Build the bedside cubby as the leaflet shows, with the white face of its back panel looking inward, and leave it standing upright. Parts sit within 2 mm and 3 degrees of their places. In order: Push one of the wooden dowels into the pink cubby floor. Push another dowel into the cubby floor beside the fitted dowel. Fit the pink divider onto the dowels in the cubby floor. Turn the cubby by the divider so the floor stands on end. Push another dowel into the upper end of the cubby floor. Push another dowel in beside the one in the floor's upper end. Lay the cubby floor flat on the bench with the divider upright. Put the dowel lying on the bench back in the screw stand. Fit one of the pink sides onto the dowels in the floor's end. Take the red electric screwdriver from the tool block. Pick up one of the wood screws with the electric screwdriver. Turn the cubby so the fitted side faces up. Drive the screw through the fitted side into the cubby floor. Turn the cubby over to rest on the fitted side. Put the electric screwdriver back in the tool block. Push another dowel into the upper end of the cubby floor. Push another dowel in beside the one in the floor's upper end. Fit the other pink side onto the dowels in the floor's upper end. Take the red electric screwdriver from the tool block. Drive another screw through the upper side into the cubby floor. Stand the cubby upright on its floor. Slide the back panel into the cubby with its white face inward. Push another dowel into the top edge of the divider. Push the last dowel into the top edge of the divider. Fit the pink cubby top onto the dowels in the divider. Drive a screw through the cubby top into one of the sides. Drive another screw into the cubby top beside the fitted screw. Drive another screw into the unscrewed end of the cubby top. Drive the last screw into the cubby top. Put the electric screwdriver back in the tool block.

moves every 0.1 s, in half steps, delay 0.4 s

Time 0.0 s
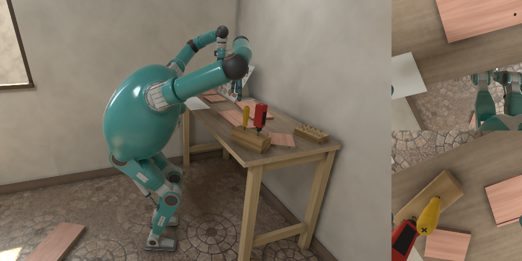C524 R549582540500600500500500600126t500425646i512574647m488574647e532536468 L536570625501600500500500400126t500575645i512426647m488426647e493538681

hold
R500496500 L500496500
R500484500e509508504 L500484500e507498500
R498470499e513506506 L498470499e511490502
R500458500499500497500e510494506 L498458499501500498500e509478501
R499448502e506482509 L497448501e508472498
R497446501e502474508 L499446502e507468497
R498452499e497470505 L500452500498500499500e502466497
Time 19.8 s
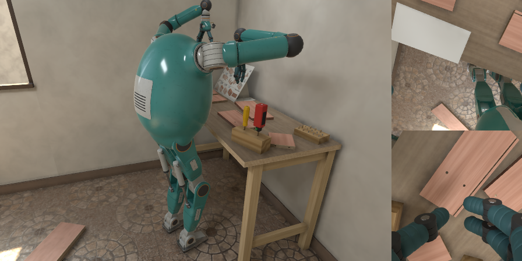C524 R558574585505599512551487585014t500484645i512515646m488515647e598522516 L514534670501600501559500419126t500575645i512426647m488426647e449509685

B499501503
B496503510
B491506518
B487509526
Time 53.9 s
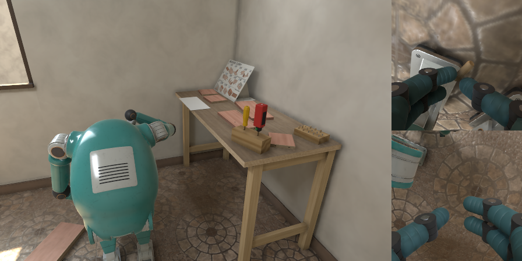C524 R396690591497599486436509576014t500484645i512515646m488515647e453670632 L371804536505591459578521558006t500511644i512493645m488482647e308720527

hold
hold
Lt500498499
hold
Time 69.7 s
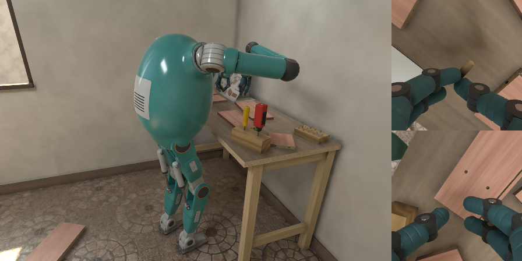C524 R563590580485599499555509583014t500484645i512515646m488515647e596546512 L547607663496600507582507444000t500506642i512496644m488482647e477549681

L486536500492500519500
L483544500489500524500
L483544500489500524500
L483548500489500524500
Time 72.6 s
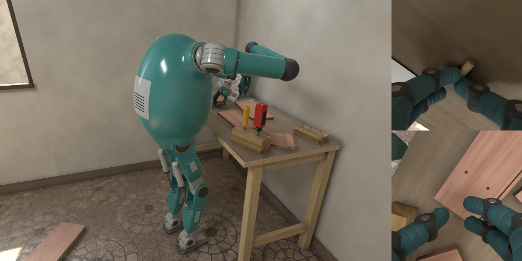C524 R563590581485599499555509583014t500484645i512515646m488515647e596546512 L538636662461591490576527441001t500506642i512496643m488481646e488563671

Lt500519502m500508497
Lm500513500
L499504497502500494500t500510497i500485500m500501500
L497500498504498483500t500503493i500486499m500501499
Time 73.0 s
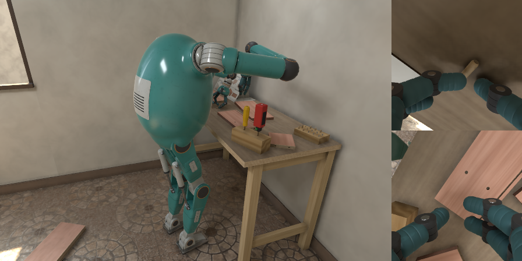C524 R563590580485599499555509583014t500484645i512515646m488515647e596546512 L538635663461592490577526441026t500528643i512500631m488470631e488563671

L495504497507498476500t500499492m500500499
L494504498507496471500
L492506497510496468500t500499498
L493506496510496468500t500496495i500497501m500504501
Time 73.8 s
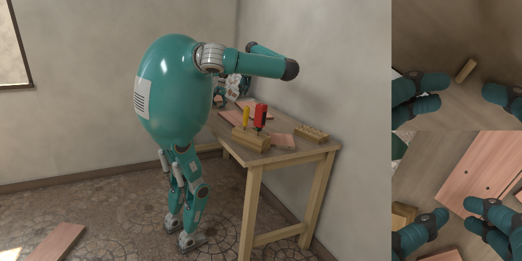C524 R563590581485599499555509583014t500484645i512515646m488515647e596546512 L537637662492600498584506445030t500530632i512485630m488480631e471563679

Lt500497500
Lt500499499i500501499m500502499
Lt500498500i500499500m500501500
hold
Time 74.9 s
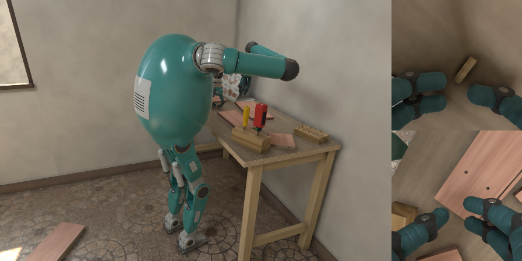C524 R563590581485599499555509583014t500484645i512515646m488515647e596546512 L537638662500600500584500446018t500518630i512483630m488483631e466563680

L500510500
L500508500
L500506500
Lm500499500
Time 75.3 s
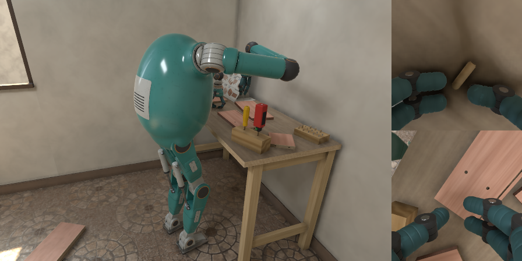C524 R563590581485599499555509583014t500484645i512515646m488515647e596546512 L537641662500600500585500447018t500518630i512483630m488483631e467565679

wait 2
L500504500t500496501i500504501m500504501
L499502502
Lt500496500i500505500m500505500
L500502500t500497500i500505500m500505500
Lt500497500i500505500m500505500
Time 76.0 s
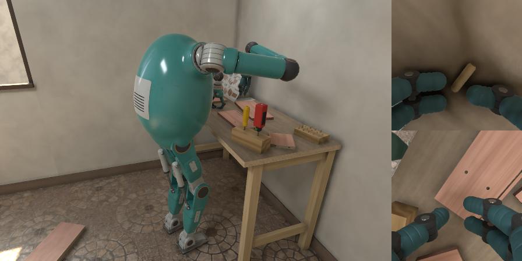C524 R563590580485599499555509583014t500484645i512515646m488515647e596546512 L537641662500600500585500447014t500516629i512484630m488485631e467565679

Lt500497500i500505500m500505500
Lt500497500i500505500m500505500
Lt500496500i500505500m500505500
Lt500499500i500501500
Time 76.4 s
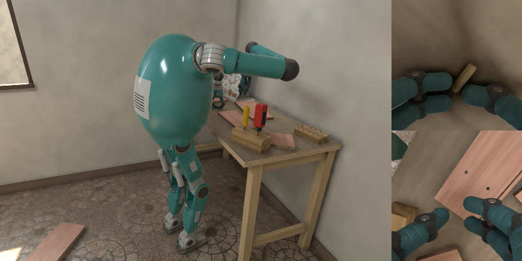C524 R563590581485599499555509583014t500484645i512515646m488515647e596546512 L537641662500600500585500447006t500512629i512489630m488490631e467565679

Lt500500499m500500499
Lt500499498i500502498m500500498
Lm500500499
Lt500497499i500503499m500501500
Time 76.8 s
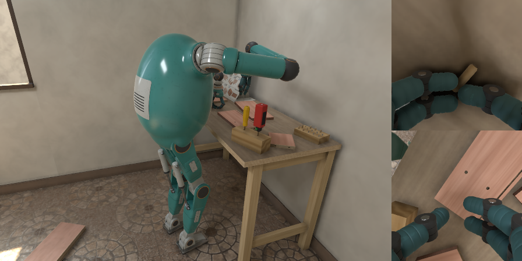C524 R563590581486599499555509583014t500484645i512515646m488515647e596546512 L537641662500600500585500447000t500510630i512493631m488495631e467565679

L500502500
hold
hold
Lm500501500
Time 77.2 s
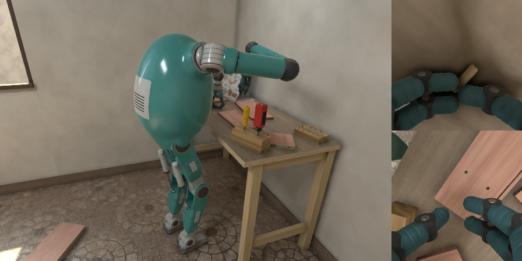C524 R563590581485599499555509583014t500484645i512515646m488515647e596546512 L537641662500600500585500447000t500510629i512493630m488495629e467565679

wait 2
L500496500
L500488500
L500482500
L500480500
L500480500
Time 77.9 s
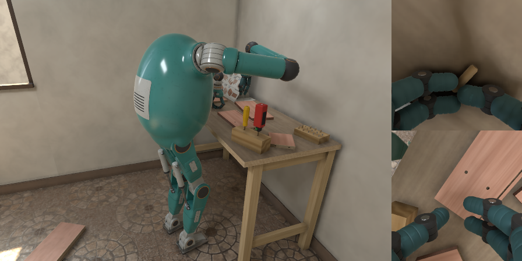C524 R563590581485599499555509583014t500484645i512515646m488515647e596546512 L537641662500600500585500447000t500509629i512493630m488497629e467565679

L500482500
L500482500
L500484500
L500490500
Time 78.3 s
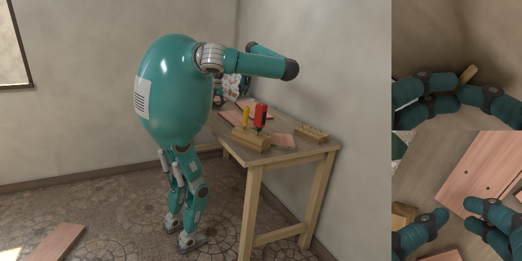C524 R563590581485599499555509583014t500484645i512515646m488515647e596546512 L537637662500600500585500447000t500509629i512493630m488497629e466563680

hold
L500500500
hold
hold
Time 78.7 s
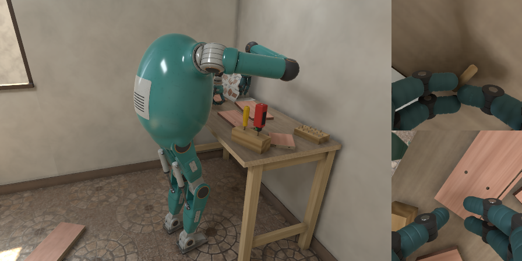C524 R563590581485599499555509583014t500484645i512515646m488515647e596546512 L537633662500600500585500447000t500509629i512493630m488497629e466561681

R502466494e504472498 L505496467496510492500
R504428491e507434493 L511490433491520484500
R504402486e506420492 L516484412487526479500
R505402482502498501500e501414481 L518484401485528476500
R507442471508488506500e500450454 L518486394483530474500
R508490462518476512500e497498426 L518482394483530474500
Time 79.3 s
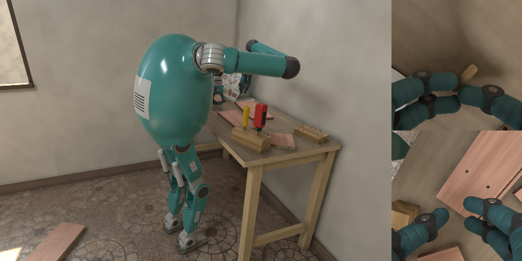C524 R564582580486599499555509583014t500484645i512515646m488515647e597539511 L539632655505600497580494441000t500509629i512493630m488497629e466562681

R508538455525466517500 L518484394483530474500
R510562453529462517500 L520482395485530473500
R507576454532460517500e474568398 L518484394485530473500
R506578456532458517500e467566406 L518484394485530473500
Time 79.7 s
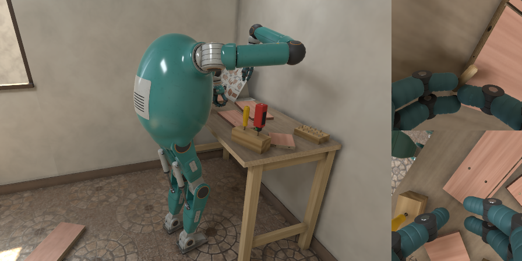C524 R565571573480598507544503590014t500484645i512515646m488515647e597529501 L543628629523595481559470425000t500509629i512493630m488497629e466566679

R503580463530460516500 L517484396483530474500
R501578469532462514500 L517482396485530473500
R497574476530466513500 L517484396485530473500
R493564481525470510500 L517484396485530473500
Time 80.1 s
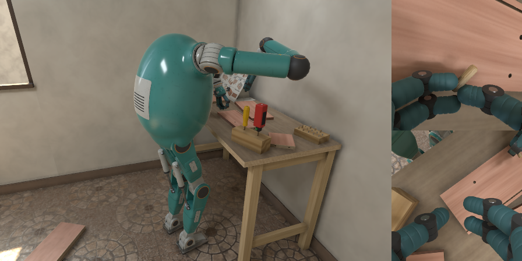C524 R566585564465592519519487597014t500484645i512515646m488515647e592543479 L547625608534587466537454419000t500509629i512493630m488497629e469573675

R495550487519476508500 L518484399485528473500
R494538491514484504500 L517484403483526474500
R496520495508492503500 L515486414487524477500
R499506497 L511488426489520481500
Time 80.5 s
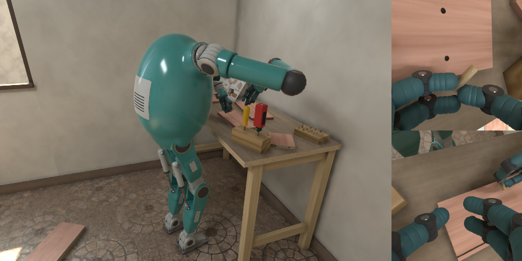C524 R565602558450582528495465594014t500484645i512515646m488515647e585553468 L552620582541573446503439421000t500509629i512493630m488497629e474581668

L509492443491516484500
L506494458493512488500i500504498
L505496479e512498493
L502498494
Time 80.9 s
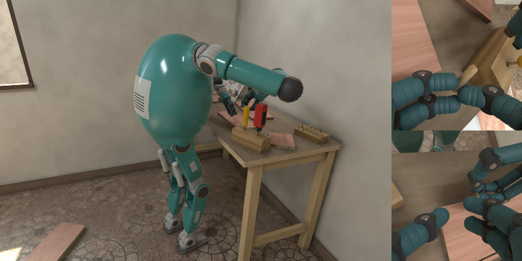C524 R564605557446579529491460591014t500484645i512515646m488515647e583556466 L555617563542561432480433428000t500509629i512493630m488497629e481586660

hold
hold
hold
R493512503
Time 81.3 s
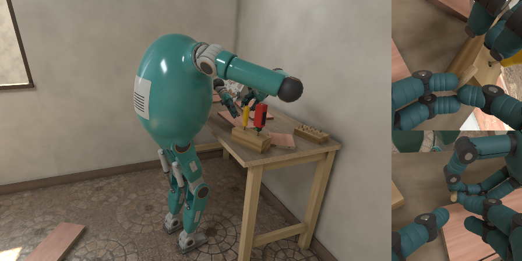C524 R564605557447579529491460591014t500484645i512515646m488515647e583556466 L556616559541558430475433430000t500509629i512493630m488497629e484587658

R487524505
R485526504
R488522504
R491512503
hold
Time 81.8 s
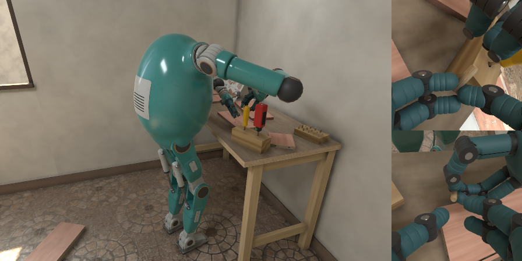C524 R563608558446579529491461591014t500484645i512515646m488515647e583558467 L556616559541558430475433430000t500509629i512493630m488497629e483587658

hold
hold
hold
R497506501
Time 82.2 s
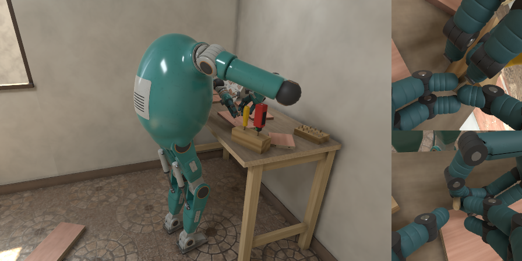C524 R561611558446579529491460591014t500484645i512515646m488515647e583560467 L556616559541558430475433430000t500509629i512493630m488497629e483587658

R493512503
R493510503
hold
hold
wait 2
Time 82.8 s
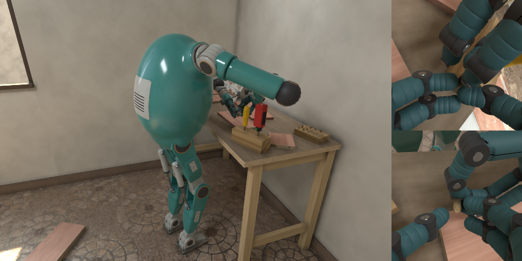C524 R560612559447579529491461591014t500484645i512515646m488515647e582561468 L556616559541558430475433430000t500509629i512493630m488497629e483587658

Rt500504500i500495500m500495500
hold
Rt500504500i500495500m500494500
Rt500504500i500495500m500494500
Rt500504500i500495500m500494500
Rt500504500i500500499
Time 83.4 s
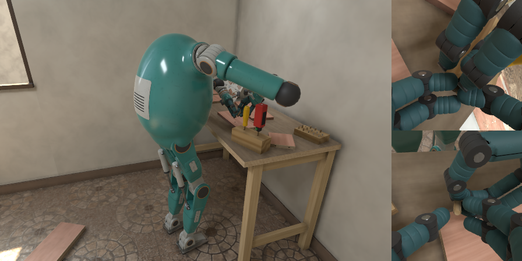C524 R560612559447579529491460591007t500487645i512511647m488511647e582561468 L556616559541558430475433430000t500509629i512493630m488497629e483587658

Rt500501500i500498499m500499499 L500500500
Rt500503498i500495498m500498498
hold
Rt500502499
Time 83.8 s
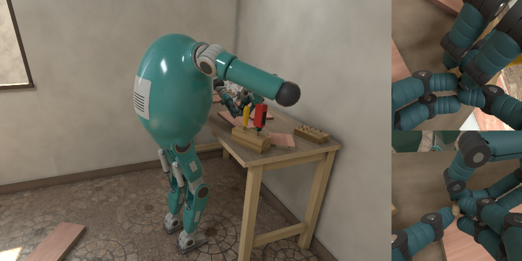C524 R560612559446579529491460591000t500490646i512510647m488506647e582561468 L556616559541558430475433430000t500509629i512493630m488497629e484587658

Rm500499500
hold
hold
hold
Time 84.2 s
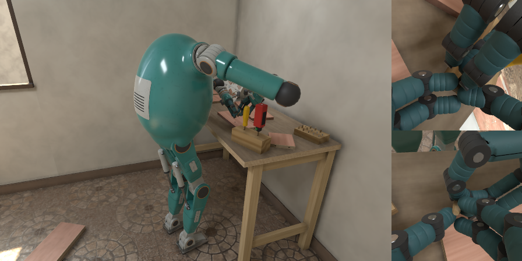C524 R560612559447579529491460591000t500491645i512509647m488504645e582561468 L556616559541558430475433430000t500509629i512493630m488497629e484587658

Rt500503499
hold
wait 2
Rt500504498i500494498m500498499
Rt500505498i500493498
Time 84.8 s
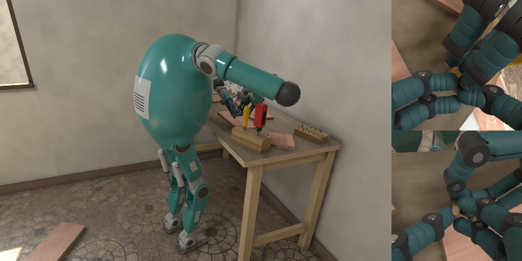C524 R560612559446579529491460591000t500491645i512509647m488503645e582561468 L556616559541558430475433430000t500509629i512493630m488497629e483587658

hold
hold
Ri500493497
hold
hold
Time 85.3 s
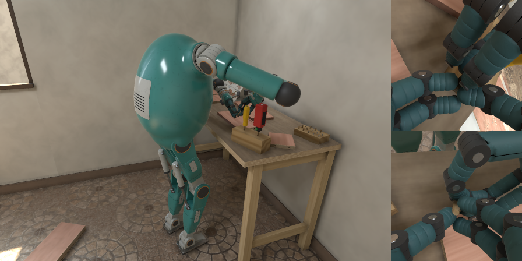C524 R560612559446579529491460591000t500491645i512509647m488502645e582561468 L556616559541558430475433430000t500509629i512493630m488497629e483587658

Lt500499500i500502499
Lt500500499i500501500
Lt500502500i500498500m500498500
Lt500503500i500497500m500497500
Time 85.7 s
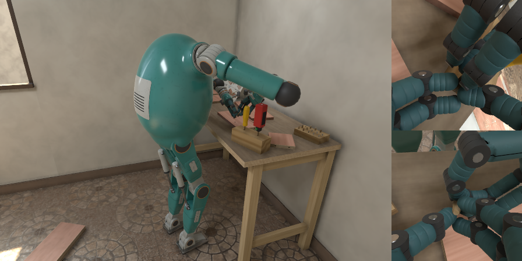C524 R560612559446579529491460591000t500491645i512509647m488502645e582561468 L556616559541558430475433430000t500509629i512493630m488497629e483587658

Lt500504500i500495500m500495500
Lt500508500i500492500m500489501
Lt500507500i500492500m500489501
Lm500491501
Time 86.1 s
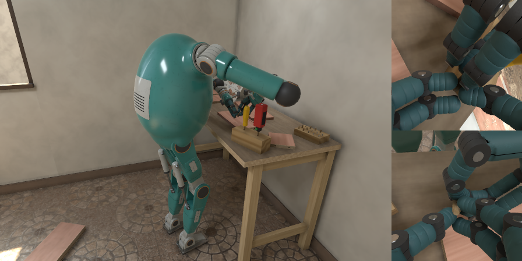C524 R560612559446579529491460591000t500491645i512509647m488502645e582561468 L556616559541558430475433430001t500511629i512492631m488495629e483587658

hold
hold
hold
hold
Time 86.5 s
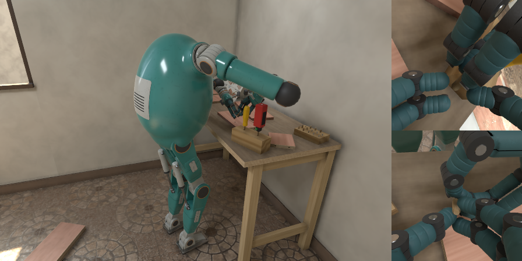C524 R560612559447579529491461591000t500491645i512509647m488502645e582561468 L556616559541558430475433430019t500519629i512483631m488484630e483587658

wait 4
R513480492
R526460486 L498498503
R529456486 L490486515
R522466488 L482474531
R513480492 L478470540
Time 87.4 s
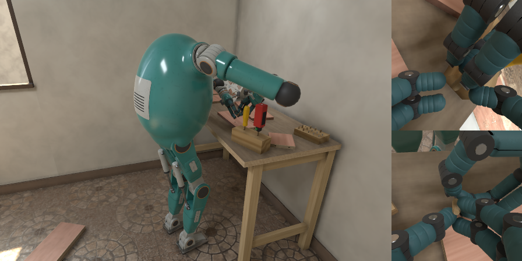C524 R561611558446579529491460591000t500491645i512509647m488502645e583560467 L556616559541558430475433430020t500520629i512482631m488482631e483587658

L476470539
L480472533
L485478526
L493488514
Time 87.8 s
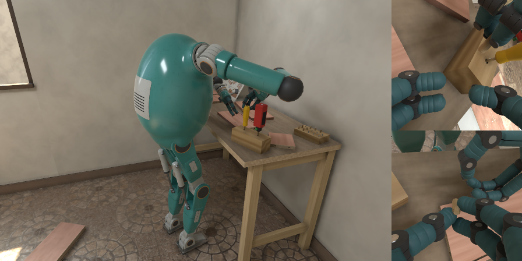C524 R566603555447579529491460591000t500491645i512509647m488502645e583554465 L552612565542558430475433430020t500520629i512482631m488482631e480583663

hold
L500500500
hold
Li500499500m500499500
